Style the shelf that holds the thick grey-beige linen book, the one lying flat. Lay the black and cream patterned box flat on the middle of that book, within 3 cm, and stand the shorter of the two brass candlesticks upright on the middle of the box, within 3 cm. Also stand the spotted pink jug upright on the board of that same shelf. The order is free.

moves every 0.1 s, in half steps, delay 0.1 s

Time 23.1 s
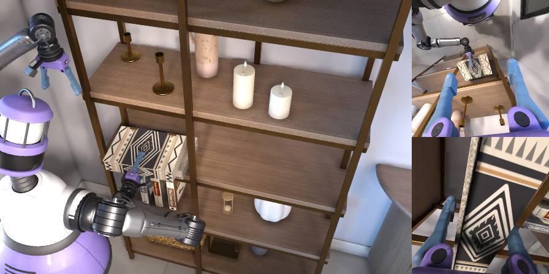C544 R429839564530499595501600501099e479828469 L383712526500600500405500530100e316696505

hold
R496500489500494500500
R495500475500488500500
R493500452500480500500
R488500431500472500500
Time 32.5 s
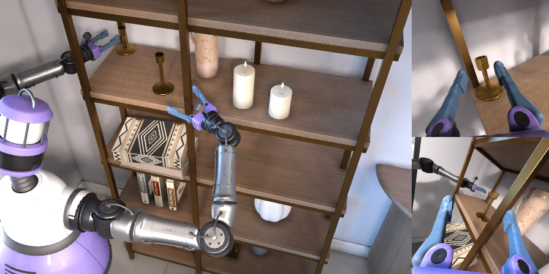C544 R475731535432490573573480565100e501771424 L400742652566493575575500434054e299747563

hold
hold
L504500504
L512500511
L522502522
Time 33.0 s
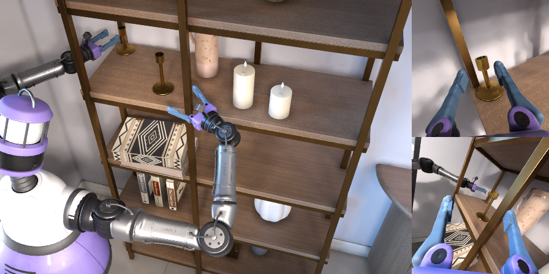C544 R475731535432490573573480565100e501771424 L400742653566493575575500434054e300747563

L532504534500498500500
L537504541
L537504541
L530504533
L519502521
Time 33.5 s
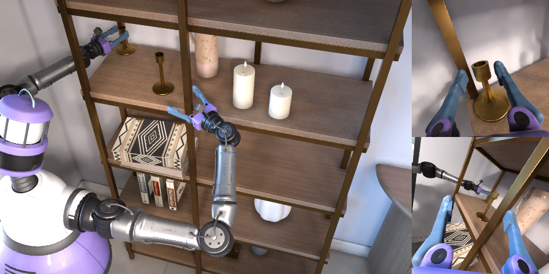C544 R475731535432490573573480565100e501771424 L409743663565493575576500434054e318752562

L509498509
hold
hold
hold
L500500500502498501460
L500500500502498501460
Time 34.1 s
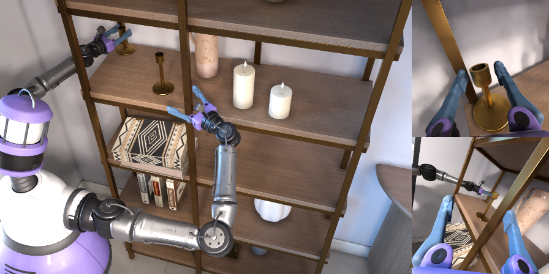C544 R475731535432490573573480565100e501771424 L411743665565493575576500435054e326754560

L500500500500500500460
hold
L500500500500500500465
hold
R500500500 L497498501
L497490496
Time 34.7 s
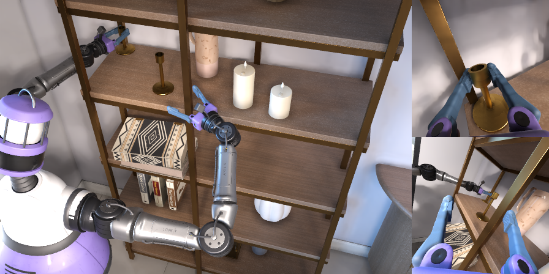C544 R475731535432490573573480565100e501771424 L411742665565493576576501435026e326754560

L497482492
L496476489
L496480489
L498486495
hold
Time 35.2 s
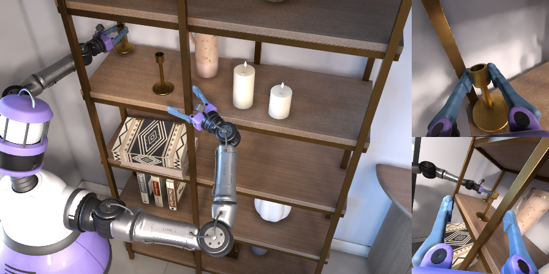C544 R475731535432490573573480565100e501771424 L411739663565493576576500435026e324750560

hold
hold
L491500491
L479498480
L462494465501502498500
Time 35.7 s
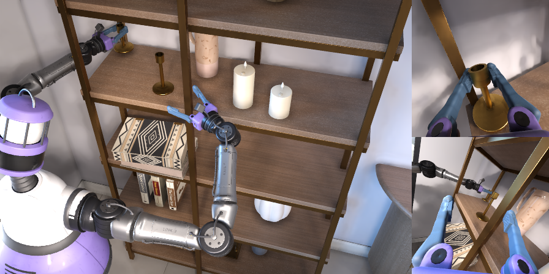C544 R475731535432490573573480566100e501771424 L410739662564493576576500435026e318748561

L447492449
L434492435500504500500
L427492427500504500500
L425494426
L428494425501500498500
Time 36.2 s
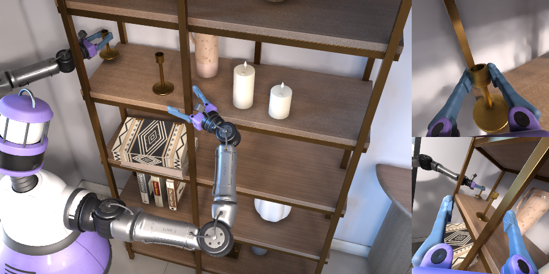C544 R475731535432490573573480566100e501771424 L395738648566492575575500434026e292742561

L431498423501494498500
L438500419500486500500
L444504416499478502500
L446506412499470502500
L446508412499466502500
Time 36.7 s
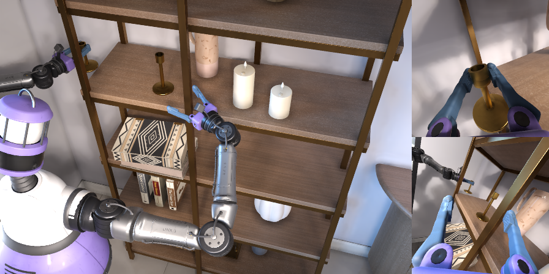C544 R475731535432490573573480566100e501771424 L374738623555492583583500444026e267735552

L446508412497466501500
L449508411498466499500
L450510412500466500500e512466481
L462516416499472502500e523464485
L481522419497480501500
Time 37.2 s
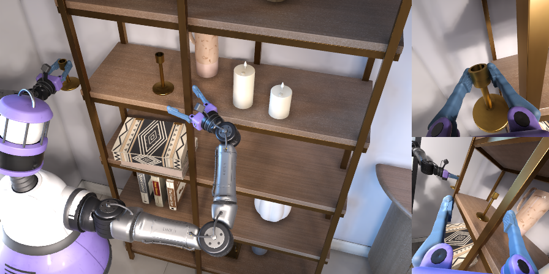C544 R475731535432490573573480566100e501771424 L361740600530493595595500470026e265729547

L509532428
L537546436498502499500
L557556441498510499500
L567558447500516500500
L574562457500522500500
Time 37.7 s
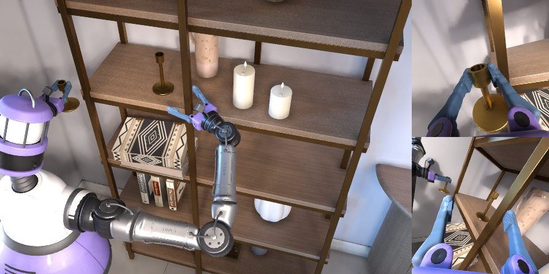C544 R475731535432490573573480565100e501771424 L367752579527494596596500473026e284725551

L573566470500526500500e564520524
L575568484500530500500
L576570496500534500500
L577572503500536500500
L579572508502534501500
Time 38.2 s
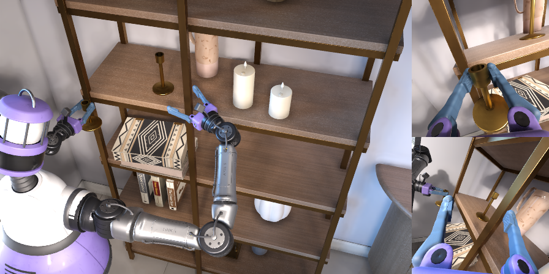C544 R475731535432490573573480565100e501771424 L386769573549494587587499451026e297732557

L578568515502528501500e539544520
L580564520500522500500e546544515
L579558529e557546511
L579554538e569550506
L581548543499494502500e574548499
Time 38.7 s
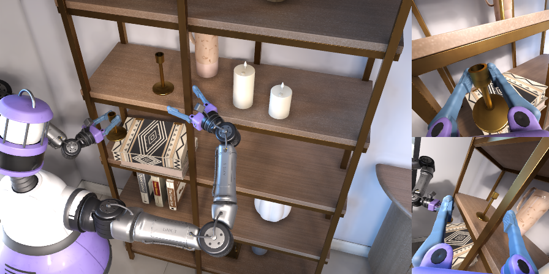C544 R475731535432490573573480565100e501771424 L408788578567492574574499433026e310746562

L580546545499490502500e578550492
L580546545499492502500e573552488
L577546543499494502500e569550483
L564542537e555550485
L548536529e536554491
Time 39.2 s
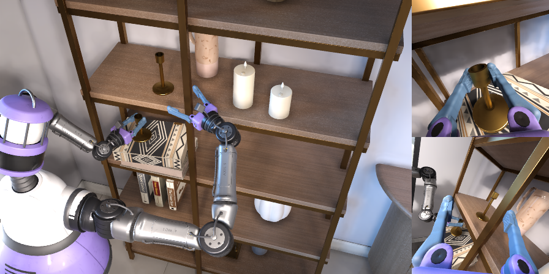C544 R475731535432490573573480565100e501771424 L431801590563492578578499437026e331761559

L529530522501502503500e514548498
L515522514e502534501
L505512507500502500500
L501506503
hold
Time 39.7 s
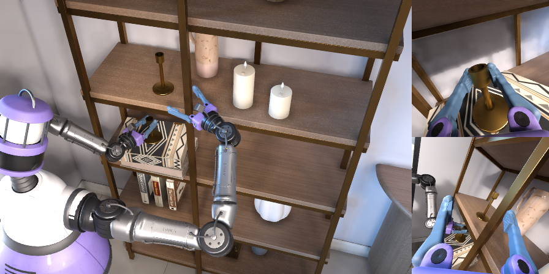C544 R475731535432490573573480565100e501771424 L439809594564493577577500436026e336772558

hold
hold
R512496511497502501500 L499502502500500500540
R528490521495508502500 L497502501500500500540
R550482539492514503500 L494504495500500500540
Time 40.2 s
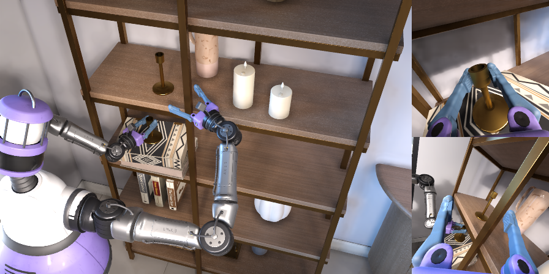C544 R478730537434491575575482564100e501772426 L439809594563493577577500436043e335772558

R569474558489522504500 L487502482500500500540
R586468575487528503500 L474502467500500500535
R592464585487534498500 L461502453
R579468592488536496500 L449504441
R560474593490536497500 L442506433
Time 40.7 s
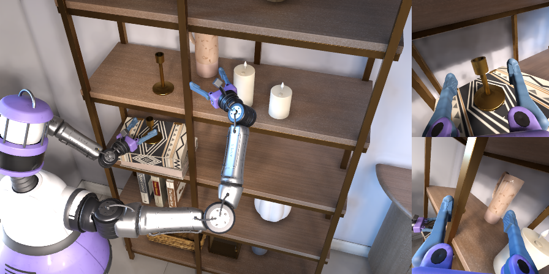C544 R498722555453499588588488547100e504772443 L432810586564493577577500436100e332771560

R535484594493534501500 L446506434e483490507
R513494594496532504500 L453504443e492492503
R495502594500528509500 L467504459e497498501
R483508590501524512500 L482504478
R481508582502522510500 L493500492
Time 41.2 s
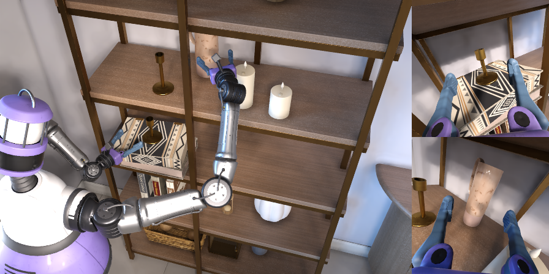C544 R504720581479502598598494521100e502766462 L419811571564493577577500436100e328769562

R483508570503518508500 L497502496
R487506547504512506500
R493504528503508504500
R496500512
R498500504
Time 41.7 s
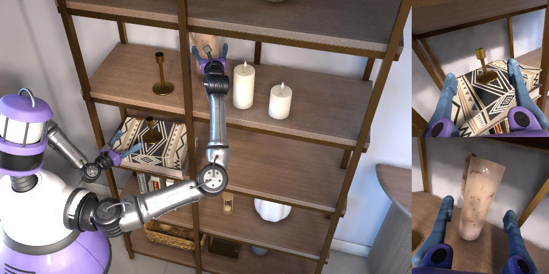C544 R500722595491500600600500509100e499763471 L419812570563493577577500436100e328769562

hold
hold
R500502509
R499502520
R497502537
R494502551497500501500
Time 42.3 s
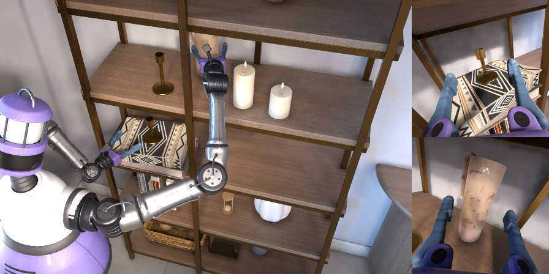C544 R500722597491499600600500509100e498763474 L419811570563493577577500436100e328769562

R493504557
R493502557
R496504556500502500500
R496504552
R496502538
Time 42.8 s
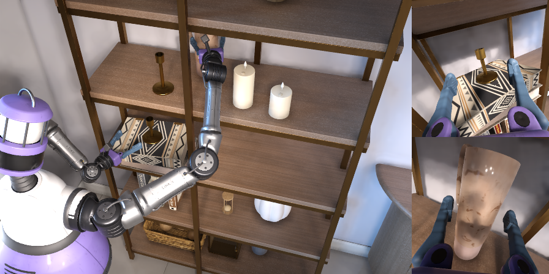C544 R499723613491501600600500509100e491761488 L419812570563493577577500436100e328769562

R498500521
R500500509
hold
hold
R501500498500500500460
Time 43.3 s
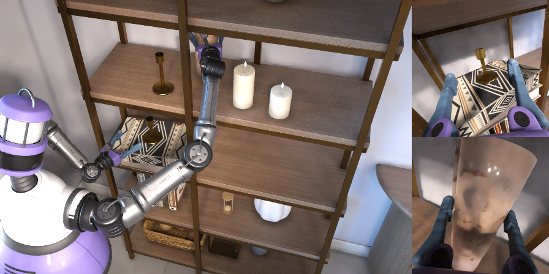C544 R498723619492501600600500508100e487760494 L419812570563493577577500436100e328769562

R501500498500500500460
R500500500500500500460
R502502501500500500460
R502500501500500500490
R502492501500500500490
R502484501500500500490
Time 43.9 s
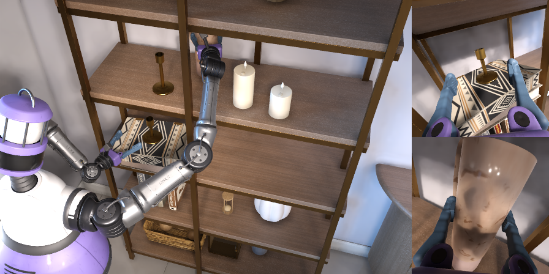C544 R498723618491501600600500509089e487760494 L419811570563493577577500436100e328769562

R501476498
R497472496
R496478496
R495486497
R498492499
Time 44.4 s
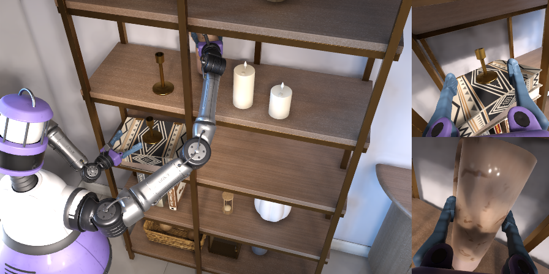C544 R498719619491501600600500509089e486757495 L419812570563493577577500436100e328769562

R498494499502500501500
hold
R497494496
R500494491
R501490480
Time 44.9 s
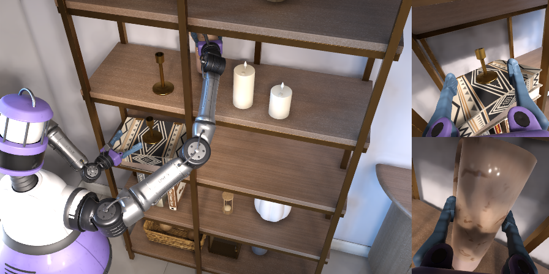C544 R498719619491501600600500509089e485757496 L419812570563493577577500436100e328769562

R502484461
R502476438
R503472419
R506472404502498501500
R509478397
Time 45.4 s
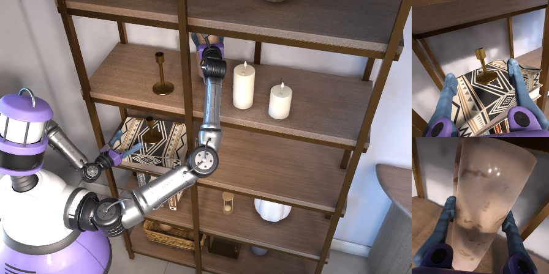C544 R499715603492501600600500508089e495758479 L419812570563493577577500436100e328769562

R512484396
R515494395500496500500
R517500395
R519504395
R519504395502498501500
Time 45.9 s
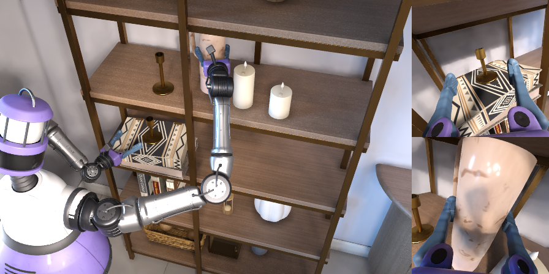C544 R503714577490501599599501510089e502762460 L419812570564493577577500436100e328769562

R517504395
R517504395502496501500
R518506397
R519508400
R516520412500496500500
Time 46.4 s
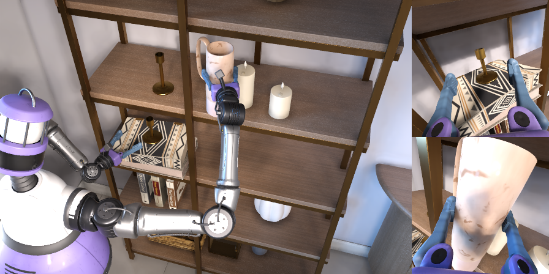C544 R509717546488501599599501512089e502769429 L419812570564493577577500436100e328769562

R514536429501492498500
R511558452501488498500e482516437
R508578475500484500500e486516453
R506594492500480500500e488512467
R505600498500480500500e491512478 Le502500501
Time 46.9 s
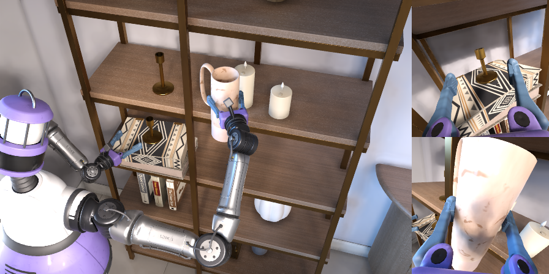C544 R512733532477501597597501523089e497773413 L419812570564493577577500436100e328770562

R505602498500480500500
R502602496500480500500
R501604498498480499500
R501602498500480500500
R503600499500480500500
